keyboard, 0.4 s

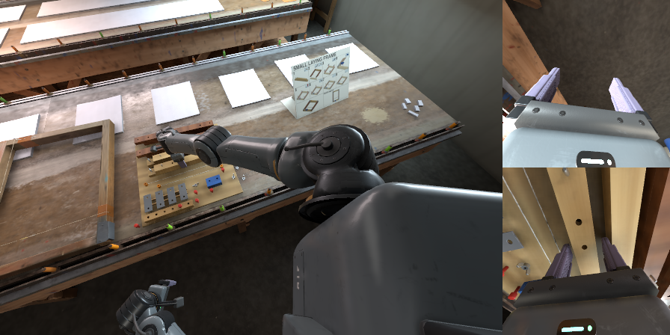R -357 829 516, -2 100 5, -35 -6 94, 56. L -307 832 -77, 0 100 0, -12 0 -99, 94. Base. Head -83 60. Camera 1655, 0 87 50, 100 0 0

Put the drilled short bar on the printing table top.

R> d1 f3 s1 x30
